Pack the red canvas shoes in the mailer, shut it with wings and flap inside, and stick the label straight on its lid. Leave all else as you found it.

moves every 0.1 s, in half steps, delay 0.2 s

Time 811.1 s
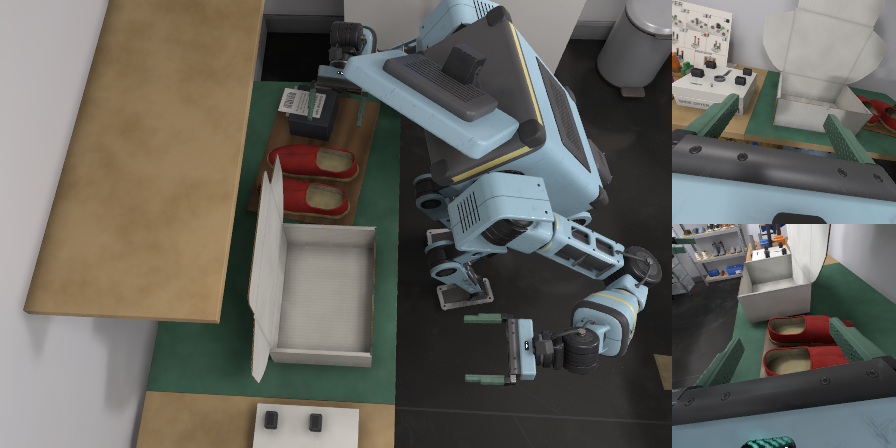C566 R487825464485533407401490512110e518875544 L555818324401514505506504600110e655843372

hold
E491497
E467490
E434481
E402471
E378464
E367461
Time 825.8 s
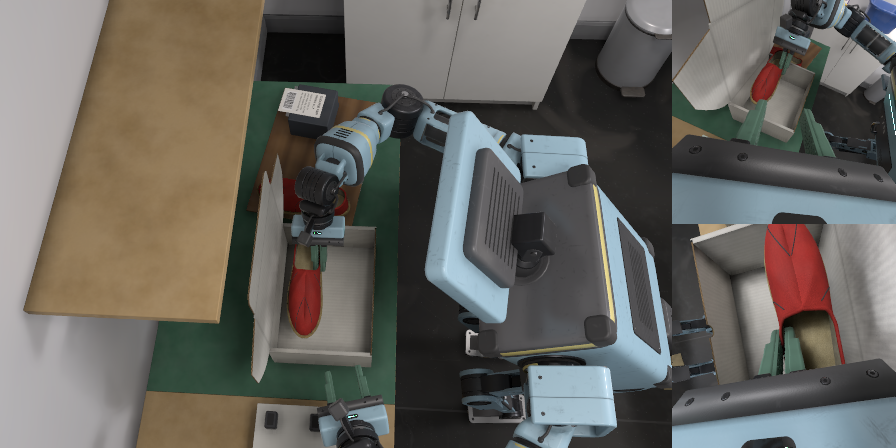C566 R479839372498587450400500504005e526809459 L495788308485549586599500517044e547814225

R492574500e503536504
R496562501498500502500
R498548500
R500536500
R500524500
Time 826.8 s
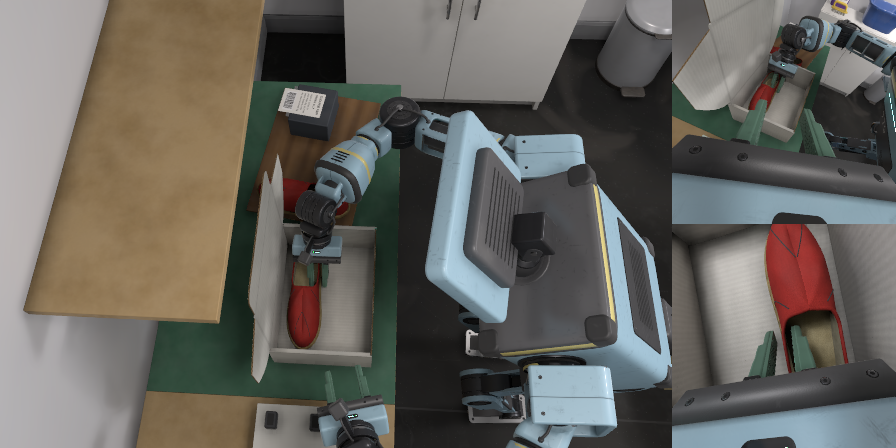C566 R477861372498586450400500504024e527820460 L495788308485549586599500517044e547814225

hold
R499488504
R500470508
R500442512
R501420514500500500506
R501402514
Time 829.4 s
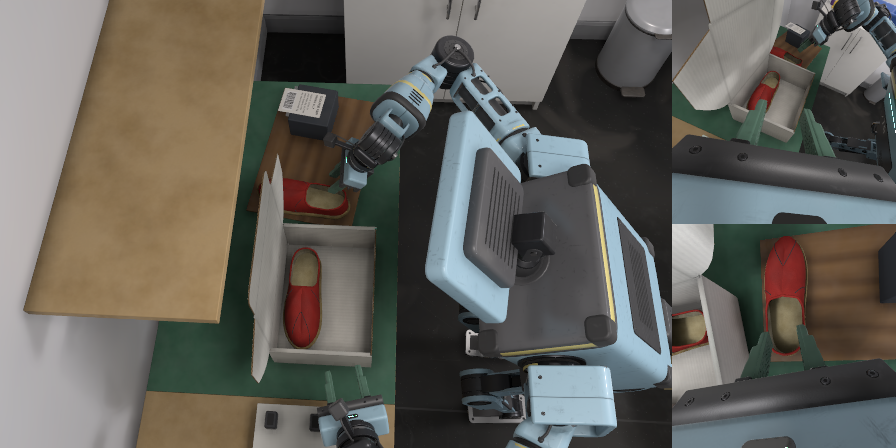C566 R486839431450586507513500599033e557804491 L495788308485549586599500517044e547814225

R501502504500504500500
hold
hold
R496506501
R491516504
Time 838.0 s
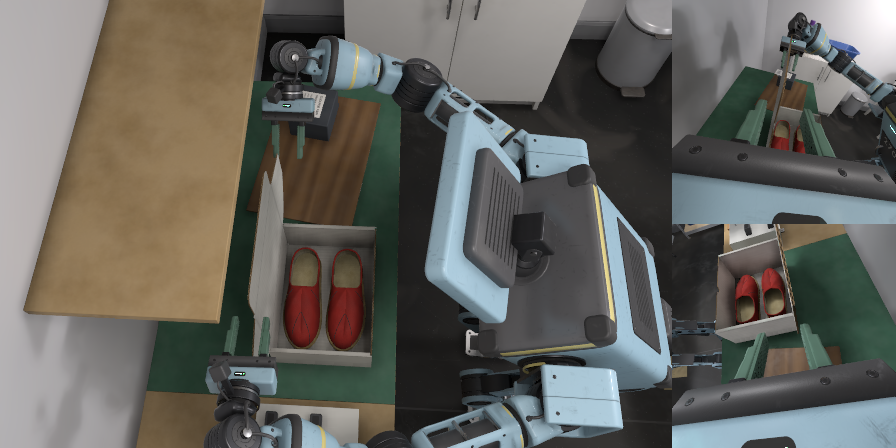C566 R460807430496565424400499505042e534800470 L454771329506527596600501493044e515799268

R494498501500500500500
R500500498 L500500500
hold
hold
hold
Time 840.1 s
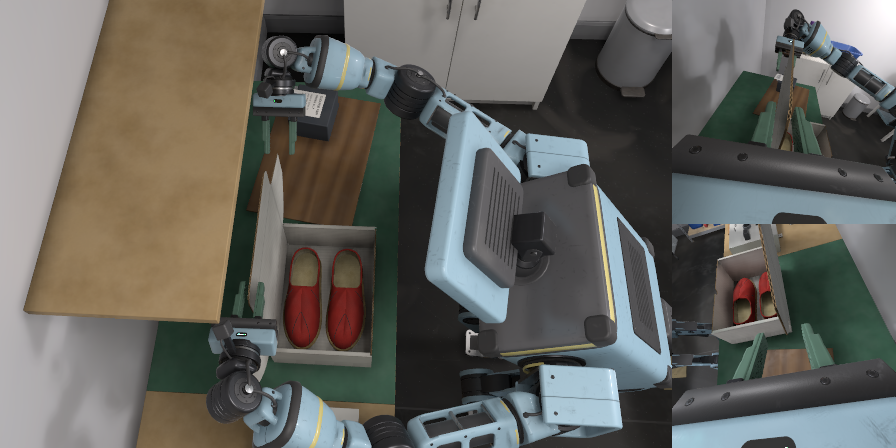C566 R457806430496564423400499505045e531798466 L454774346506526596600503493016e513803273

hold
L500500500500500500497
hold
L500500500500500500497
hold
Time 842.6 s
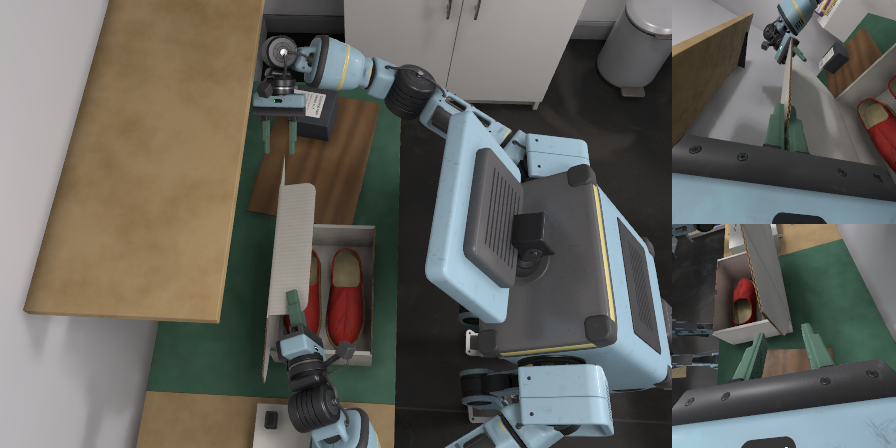C566 R457806430496564423400499505045e531798466 L472784344481504598516599499002e525838254

L500516500503500544500
L498512500503500534500
L498506500501500522500
L500502500500500512500
hold
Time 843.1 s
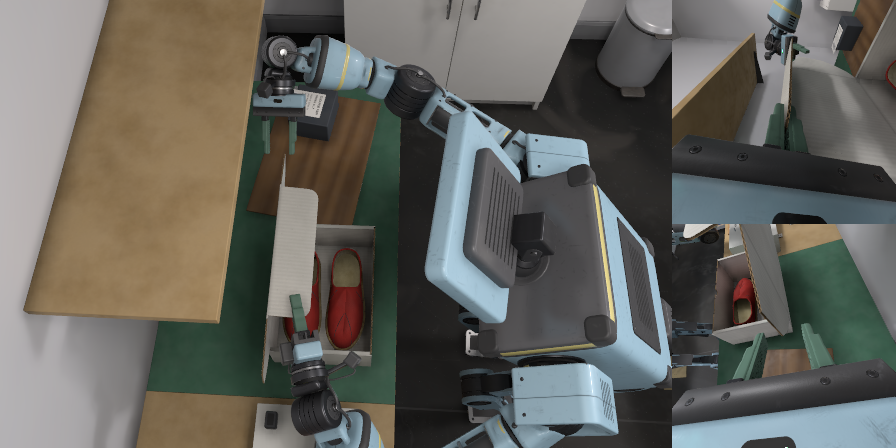C566 R457806430496564423400499505045e531798466 L472788344481494598478598502002e527846257

hold
hold
hold
L500498502
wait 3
L500494500501500496510
L498490500501500485513
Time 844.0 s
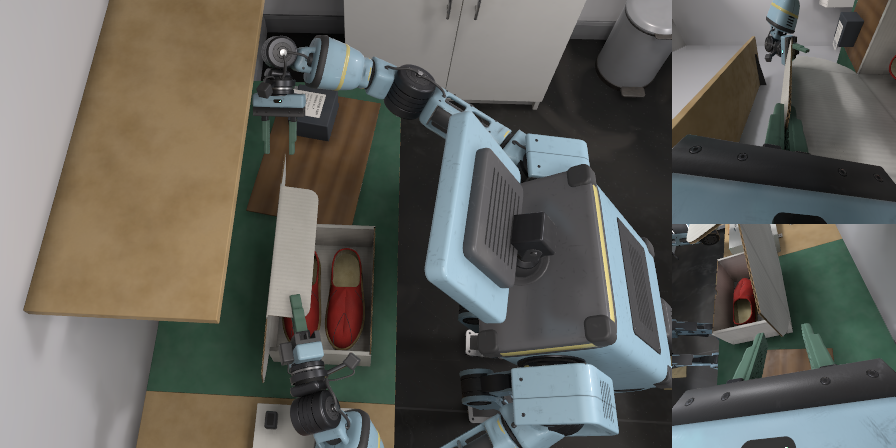C566 R457806430496564423400499505045e531798466 L472789344482493598476597502002e527847257

L494486501498500472500
L490488500497500458510
L488482500498498451500e489452486
L485480499497500447508
L485480499497500446500
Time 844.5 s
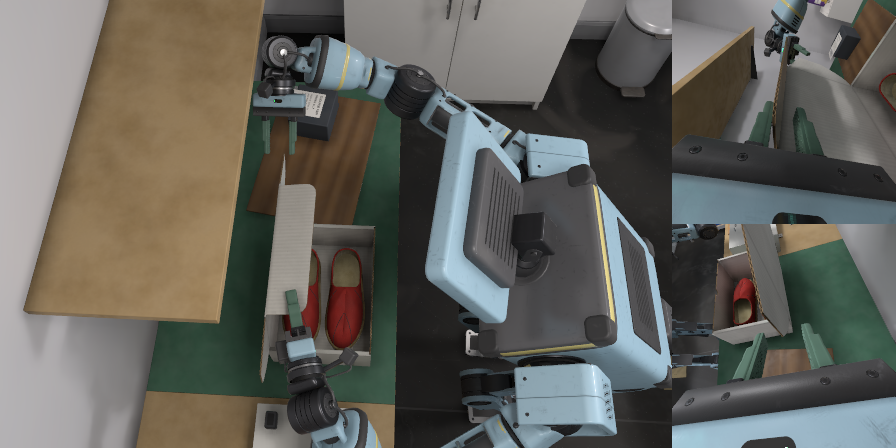C566 R457806430496564423400499505045e531798466 L470785344481501598506600500026e524838255

L483480495497500447504
L485476479498500449500
L488474462498500451500
L490476441498498451500
L489486429494496450500
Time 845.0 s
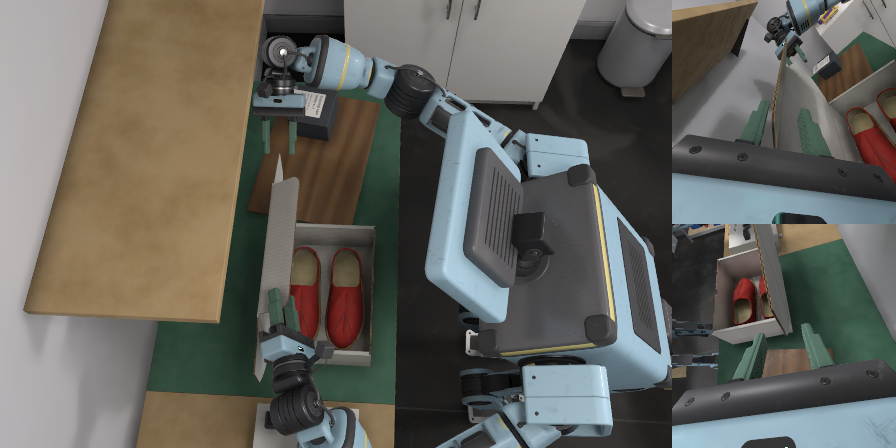C566 R457806430496564423400499505045e531798466 L466778340485513598553585496038e521825254

L486508423487494450500
L481530426482494451500
L477546427477492448500
L477552427474490446500
L477558427472490446500
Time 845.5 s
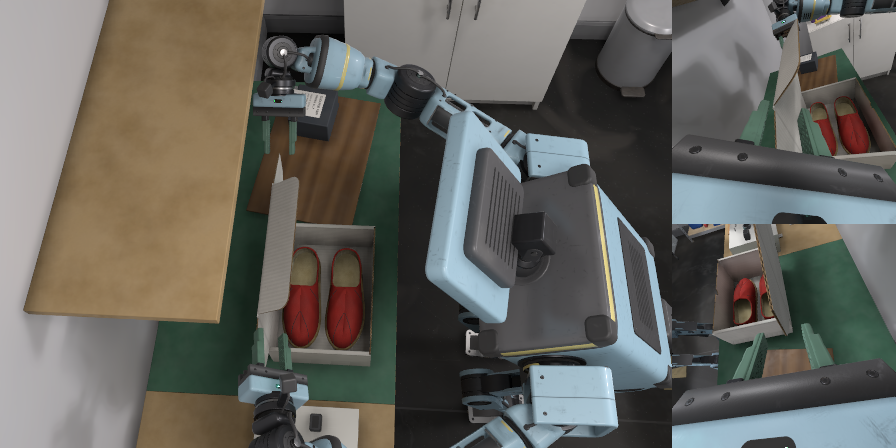C566 R457806430496564423400499505045e531798466 L461783320491534594587549490038e523814250

L475558432471490451503
L472562445471490459500
L471562461473492469503
L476552481478496482500
L483536495485498495500
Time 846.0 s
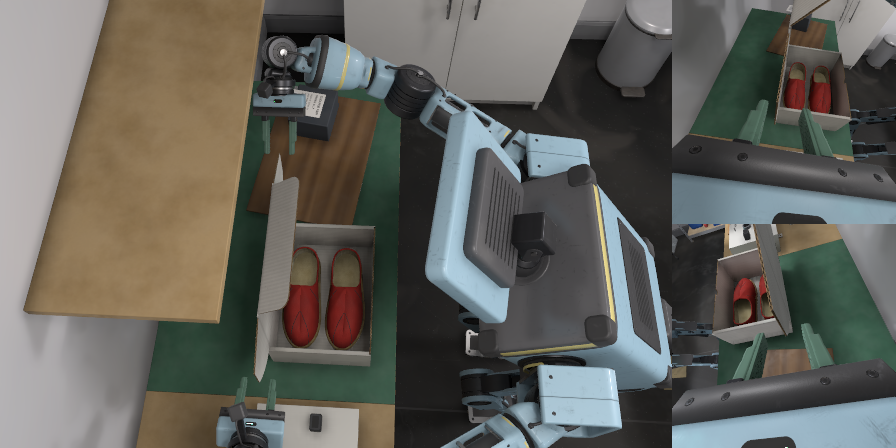C566 R457806430496564423400499505045e531798466 L453799304503559581599506492044e520804255

L492520500
hold
hold
hold
hold
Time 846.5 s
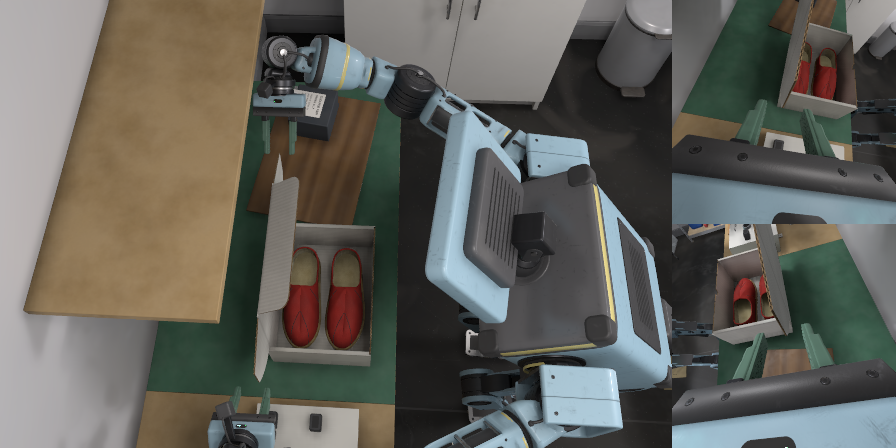C566 R457806430496564423400499505045e531798466 L451804303504564577600503493044e519803257

hold
L498500500
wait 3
R501502496502500500497 L499502506498500500497
R500506490504500501500 L500506512496500499500
R498510482509500502500 L503510522492500500500
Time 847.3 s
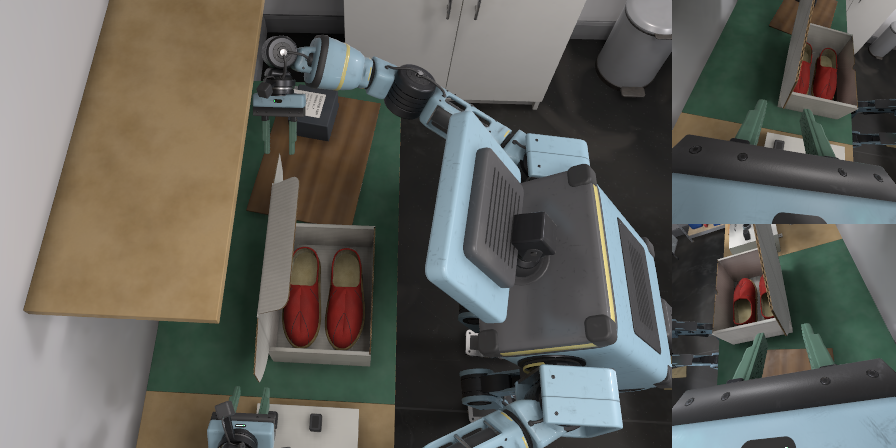C566 R457806430496565424400499505045e531798466 L451804304503564576600504493044e519803258

R499512474513500501500 L502512530486500503500
R499514465516500501500 L501514536484500503494
R500514463517500503500 L502516540484500503500
R501514465517500503494 L502516538484498501494
R500512471515500503500 L501514533486498501500
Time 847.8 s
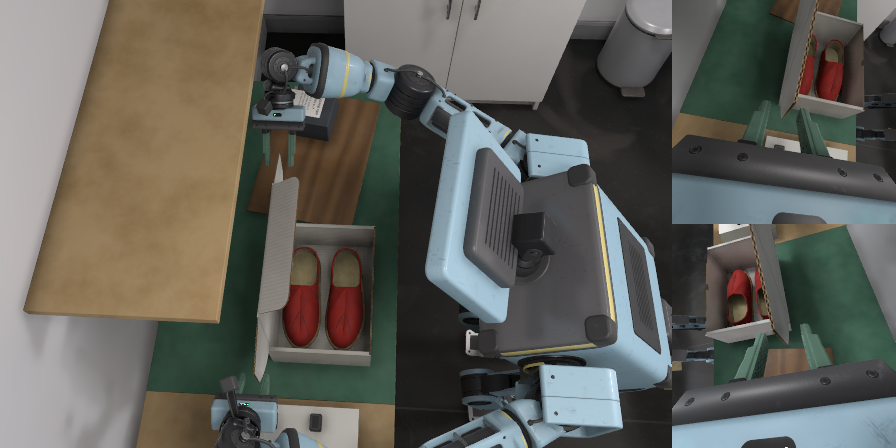C566 R457809422495573432400497504042e531798466 L452808312502573568600504492035e518804260

R499508478511500502494 L501508524490500502495
R498506488 L501506516
R499502494502500500494 L501502506498500500500
hold
hold
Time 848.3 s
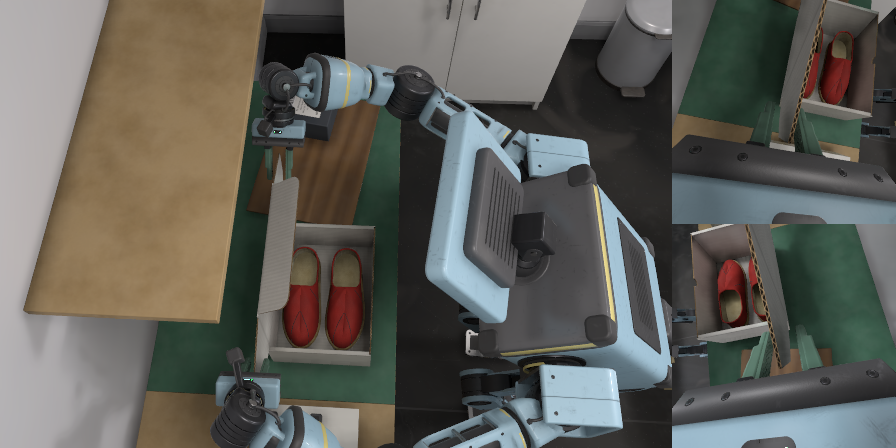C566 R457812417494579439400496504024e531797465 L452810318501578562600505493024e517804262

R500500500500500500494 L500500500500500500494
hold
R500500500500500500494 L500500500500500500494
hold
R500500500500500500496 L500500500500500500496
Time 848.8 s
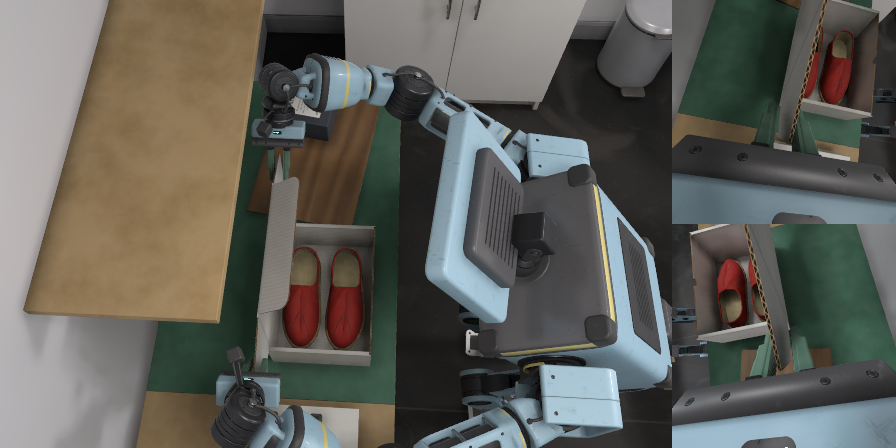C566 R457812417494579439400496504012e530797465 L452810318501579562600505493012e517804262

hold
R500500500500500500497 L500500500500500500497
hold
hold
hold
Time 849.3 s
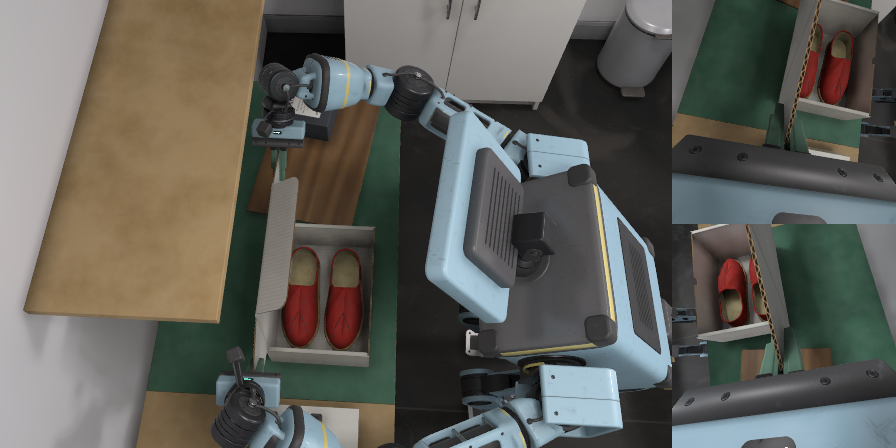C566 R457812417494579439400496504003e530797465 L452810318501579562600505492003e517804262

R504500499500506500500 L502500500500494500500
R508500498500514500500 L506500501500486500500
R514500497498524500500 L513500501502476500500
R520500496498534500500 L519500502502466500500
R523500493498540500500 L524500505502460500500
R523500491498542500500 L524500505502456500500
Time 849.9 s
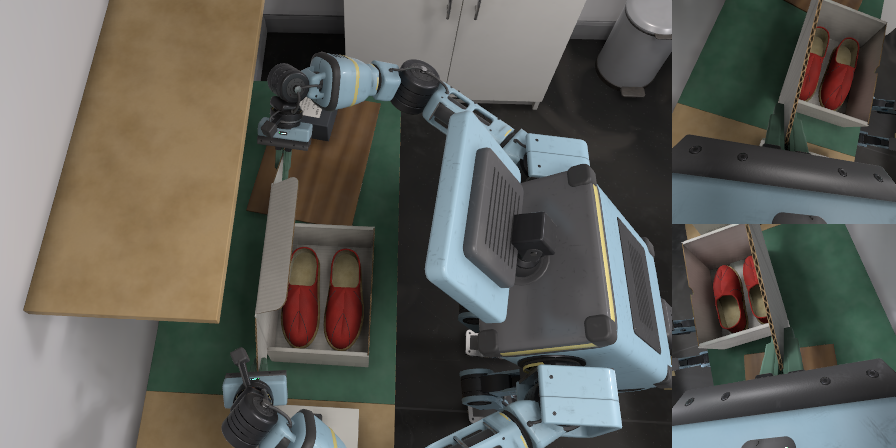C566 R460812417483578440403495522003e536799473 L455810318490578562599505510002e520807254

R522500489498542500500 L522500508502456500500
R520500488498542498500 L520500510502458500500
R519500486498544498500 L521500512502456500500e523492471
R519500484498544500500 L521500514502456500500
R517500484500542500500 L519500514502458500500
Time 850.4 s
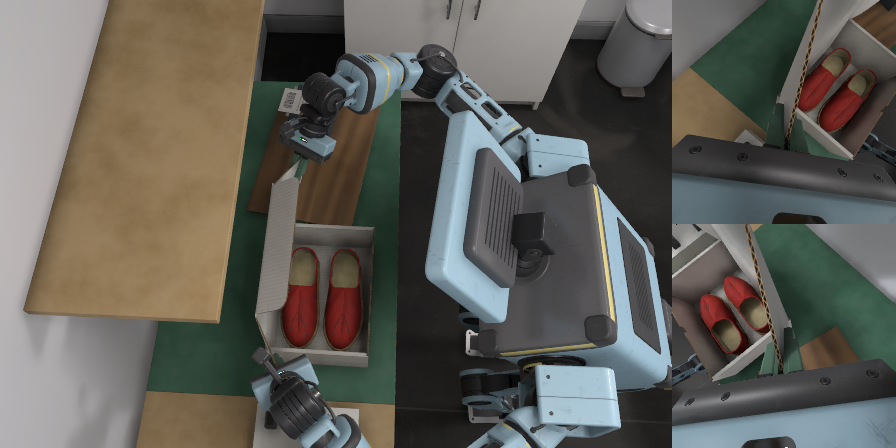C566 R466812414460577450420496559003e546799483 L461811320466577554587504549002e527809243

R515500483500542498500 L518500517502458498500
R514500481500544498500e501478496 L516500519502458498500
R512500479500542500500e493474487 L514500519502458498500
R510500480500540498500e488476484 L512500520502460498500
R508500478500538498500e480472473 L511500522502462498500
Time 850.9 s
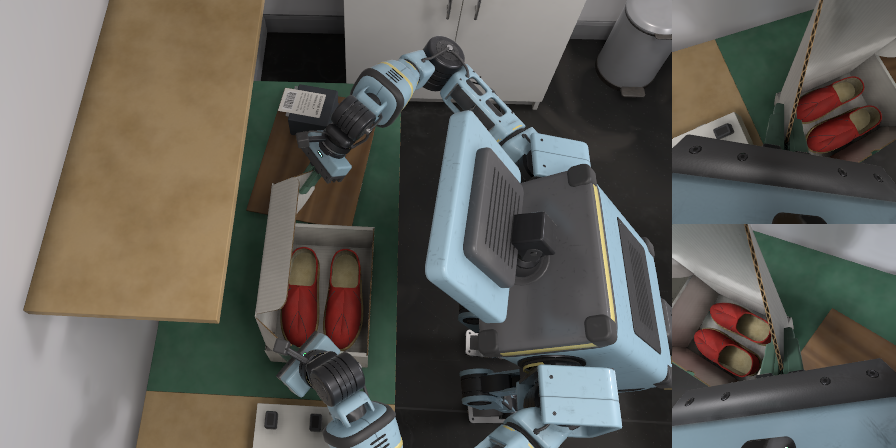C566 R470812409443576469450498587003e548794483 L466811325446576537559503580003e528806243

R507500476500538500500 L511500524502462498500
R505500474500538500500 L509502525502462500500
R503500473500538500500 L505500525502462498500
R501500473500536498500 L503500526502464498500
R501500473498534500500 L503502526502468500500
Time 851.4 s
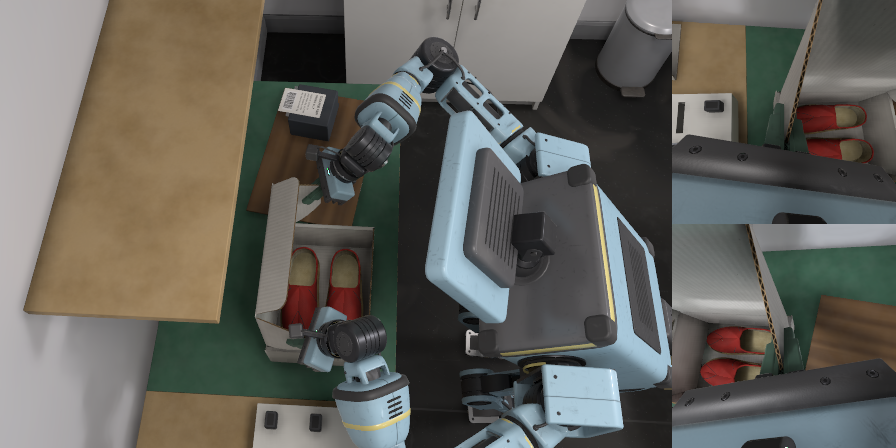C566 R472812403436576492486499599003e542787475 L469811330436576515525501597002e522802252

R501502475499528504500 L505504525503472504500
R506506480500518508500 L510508518502480508500
R512510487500508512500 L513510514502492512500
R516512490499500516500 L518514507501502516500
R519514494502494518500 L519516504502506518500e508510480
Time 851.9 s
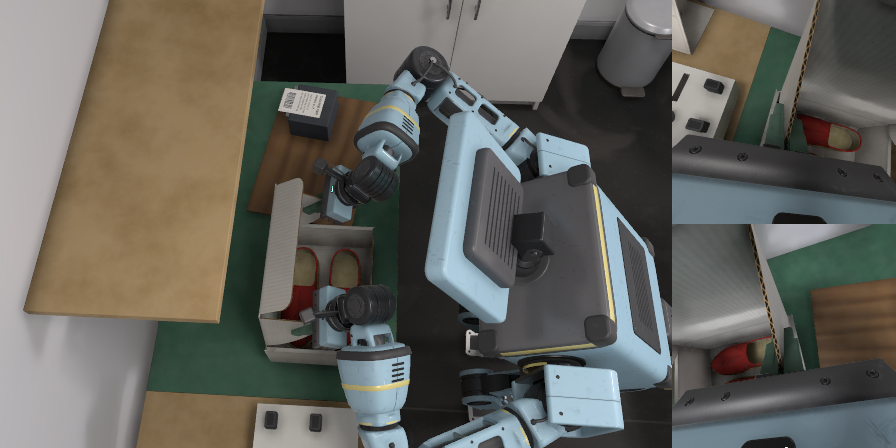C566 R474814399431572508512500599003e536784467 L471812334430571500500500600003e518799261

R520516498502490520500 L521516502500510518500
R518516500504486520500 L520518500498514519500
R518518500504486520500 L518518498498516519500
R518518498504486520500e515512523 L518520498496514519500
R518518496504488520500e510514518 L518520500498512519500
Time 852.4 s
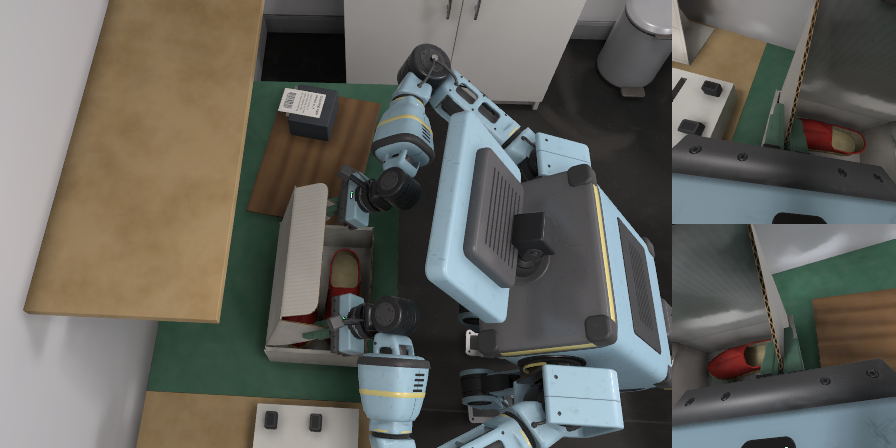C566 R479818399418557505506500600003e539788473 L476817333417556505506500600003e521803254

R516516497504490518500e505520515 L516518501497510517500
R509512496502492512500e504512507 L511514504499508513500
R505508495502494508500e501508504 L507508505497506507500
L503504505
hold
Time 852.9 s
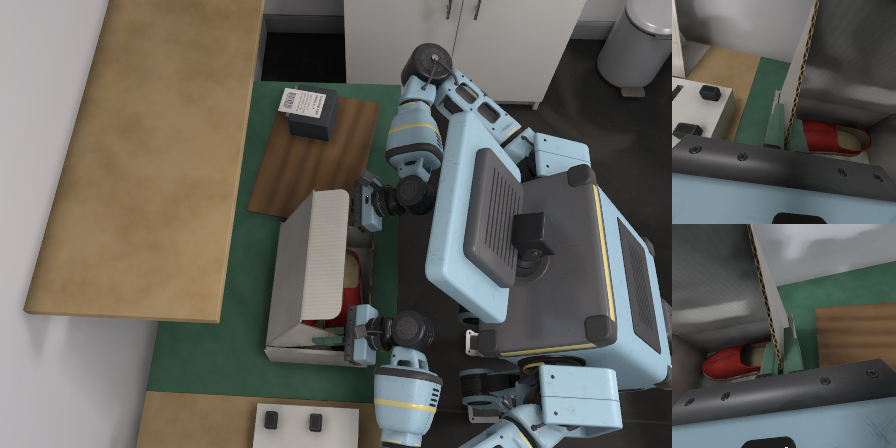C566 R483822400410544502502498600003e540791475 L480820332410543508510501599003e523808250

L499502506498504500500
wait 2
L499502506498506500510
L499502506498506500505
R499500496 L498500502498502500512
L498500500
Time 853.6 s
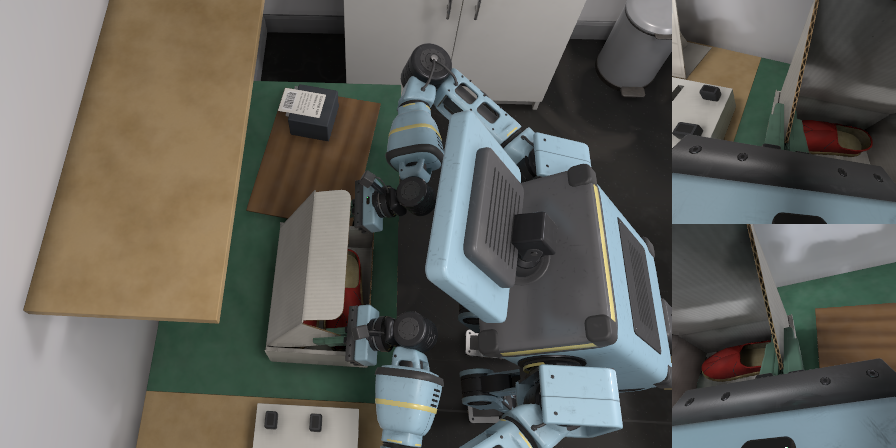C566 R483822400410544502501498600003e540791475 L480821333410543510511502599013e523808250

hold
hold
L500498498500502498515
L505486495499502494500
L512468491500504492513
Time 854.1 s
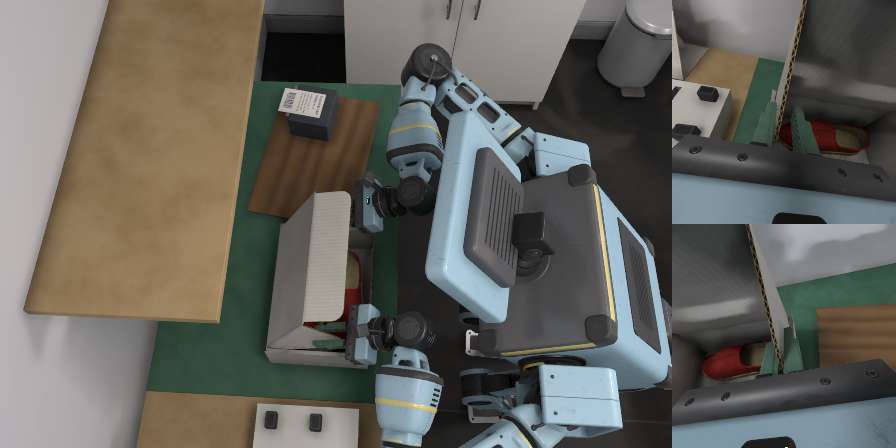C566 R483822399410544501500498600003e540791476 L480821333410543510512502599027e523808250

L521446485501506487500
L528432480500510482507
L528432480498518480500e526458470
Re500504502 L525444483496526480500e533468464
L519458484494536483500
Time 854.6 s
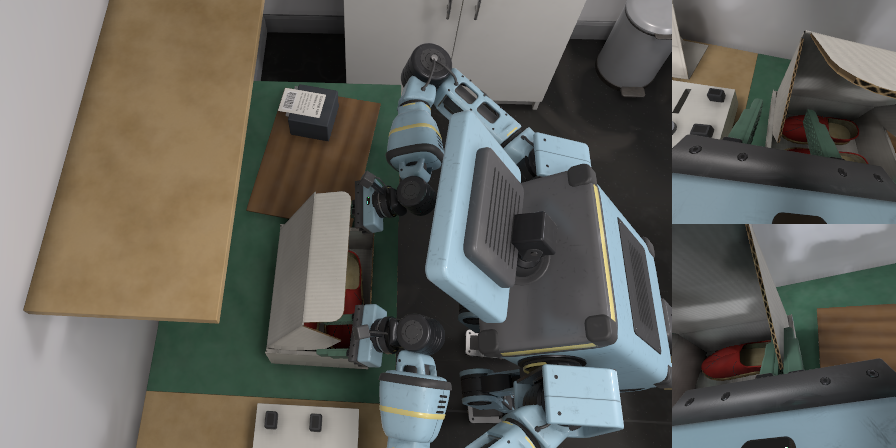C566 R483822399410544501500497600003e540792475 L485808329417553515519501598054e528799244

L515472485492544483500
L515478485493550485500
L516476487495552487504
L510472488496552489500
L502468491499552494507
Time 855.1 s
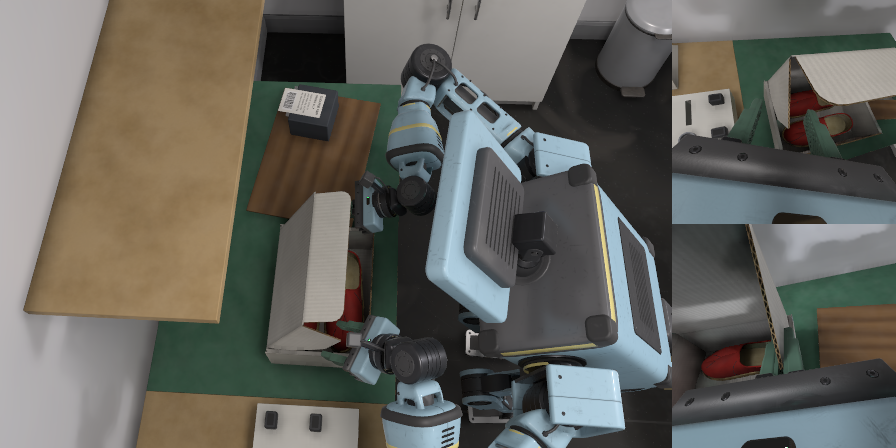C566 R483822399410544501500497600003e540792476 L490798324437567540555502583055e537799234

L495462495502554500500
L487456499507554503507
L482454502509554504500
L479458508509552506503
L476468532508550507500
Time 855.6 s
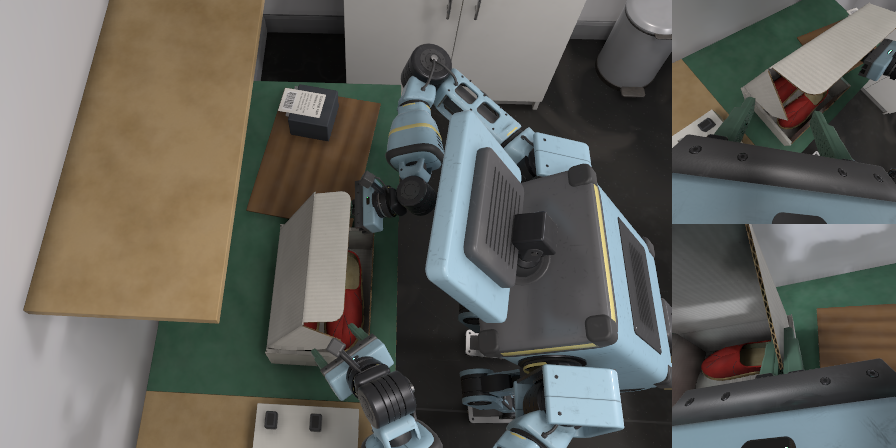C566 R483822399410544501500497600003e540792476 L489788323467568566589499546073e535802235

L473480559507546505500
L470490582509544502500
L470498590509538502500
L476502572506526501500
L487502544504516501500
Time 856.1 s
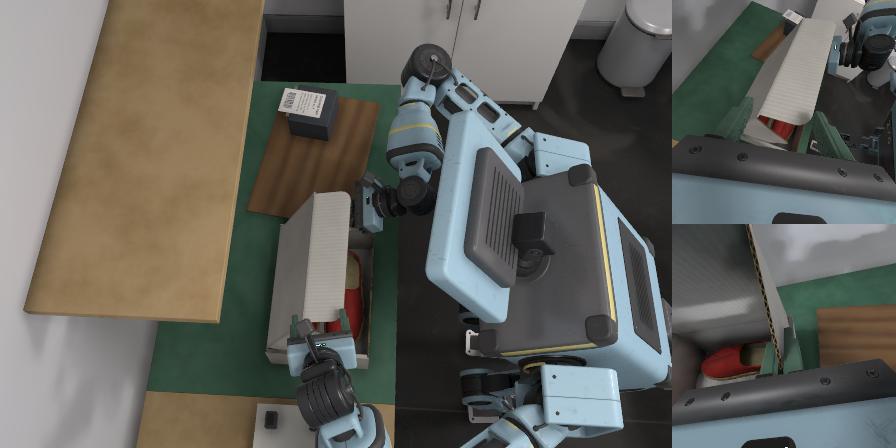C566 R483822399410544501500497600003e540792476 L483781337498561579600500502076e520802255

L493500518
L497500505
L498500500500500500500
L500500500
hold
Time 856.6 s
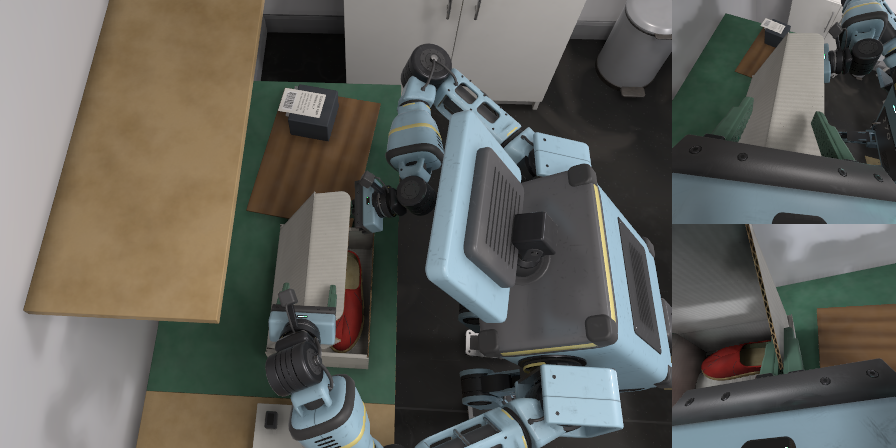C566 R483822399410544501500497600003e540792476 L480781346507559581600501491076e517802261

L500506500
L500516498500500502496e505508487
L500530498
L500540498499500504494
L500546498499500504496
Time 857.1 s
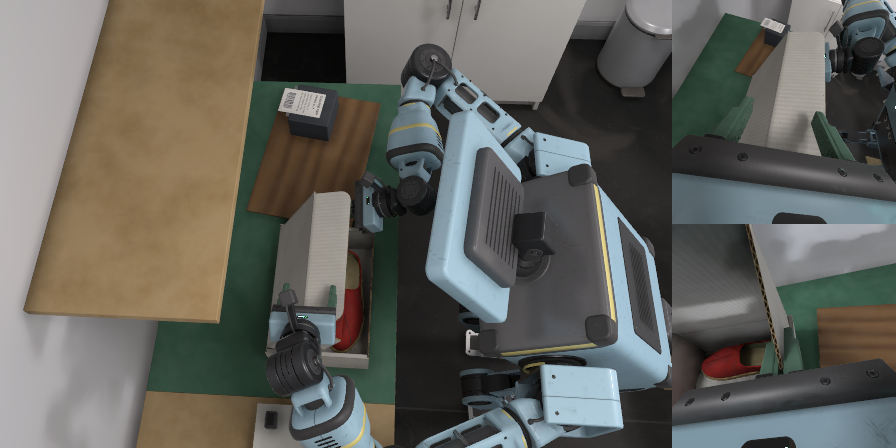C566 R483822399410544501500497600003e540792476 L480784345506559581600502491072e518804259

L500550498501500504494
L498544498501500506494
L494538499500500510494
L488528500499500513500
L484522501499500513494
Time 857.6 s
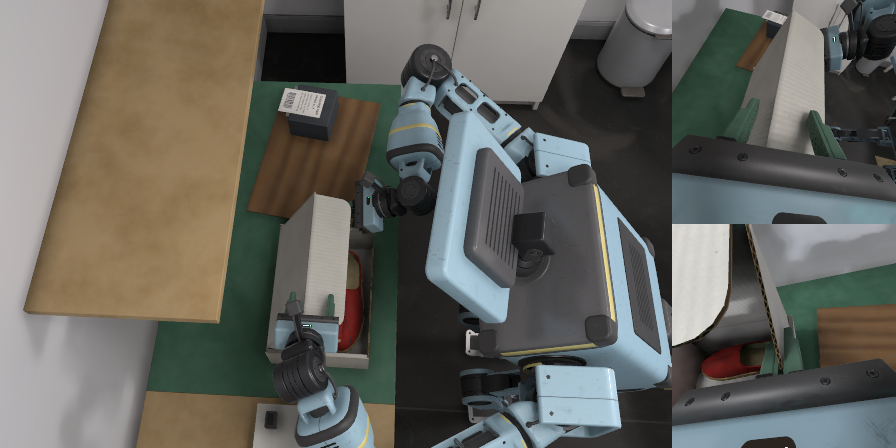C566 R483822399410544501500497600003e540792476 L480795345504558581599506491058e520812254

L484516501499498513500
L484512499500498510494
L484508499500500508500
L484506499499500506494
L488504500
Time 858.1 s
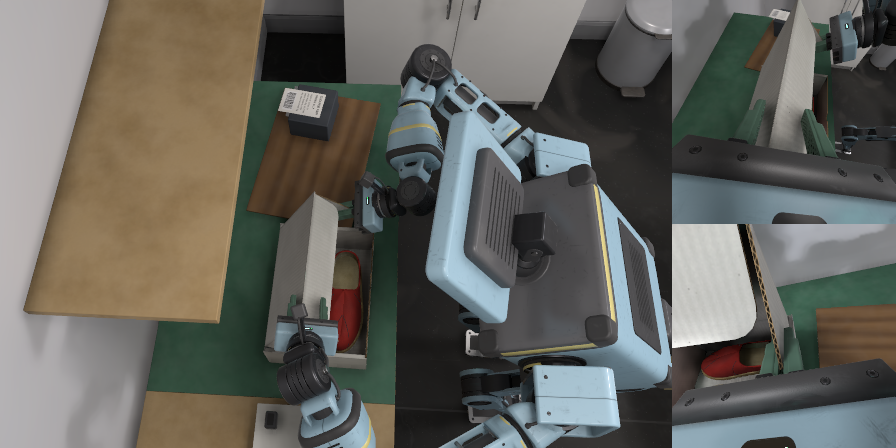C566 R483822399410544502501497600003e540792475 L477798345498557582598516491047e520814254

R502502498498494500510 L492502500499498504494
R502502498498494500505
R500500500500496502511 L498502500500500502494
R500498500500498500500 L500504500500500502500
R502496502500500498525 L504504499499500504494
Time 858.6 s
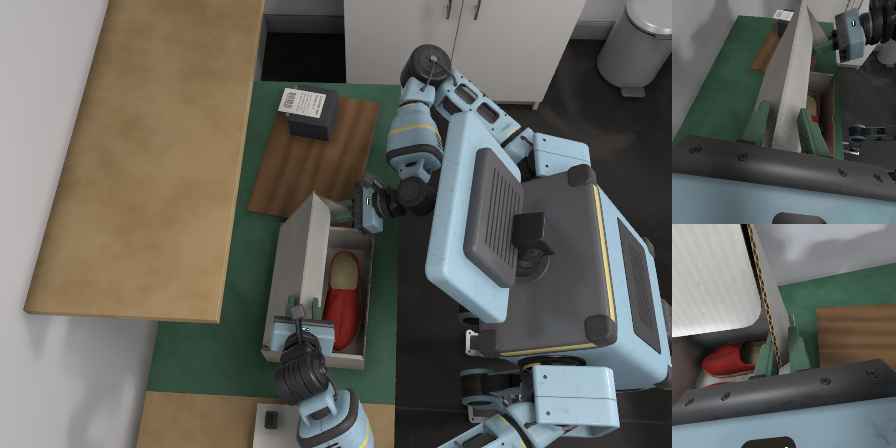C566 R483822399410544501500497600007e540792476 L475799345496558582598520491033e520814254

R509480504499498496500 L504504499499500504500
R516460509498496490514 L506504501501500506496
R525440513499494484500 L510508500500500508500
R532428516500490480505e537474523 L518512498500500510500
R532434518502480479500e543488532 L524518499501500516500
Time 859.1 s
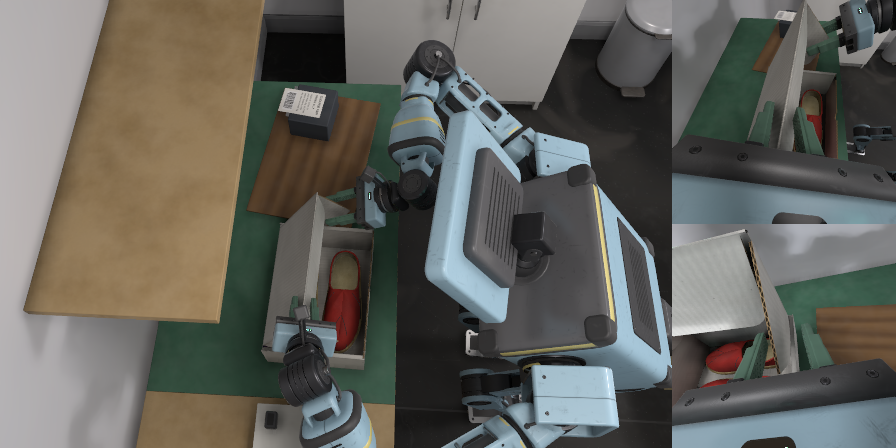C566 R485816401413549499497498600050e545788479 L476800345493556582597524492026e521815252

R528448517502468479500 L531524500500500518500
R521464514502456481500 L533526499498502521496
R517474513505450483500 L533530499499504523510
R514480518509452484500 L533532499499506523504
R510486527511458483500 L533534499497508525503
